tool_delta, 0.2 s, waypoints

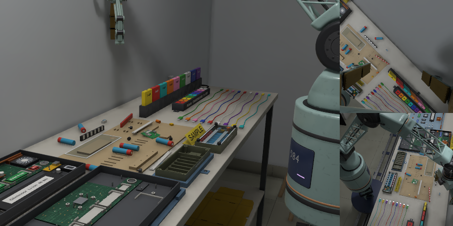R -208 172 1603, 0 100 0, -24 0 97, 176. Base. Camera 1299, 1 28 96, 100 -2 0

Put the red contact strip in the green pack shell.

R500500500500500500501 B496494506
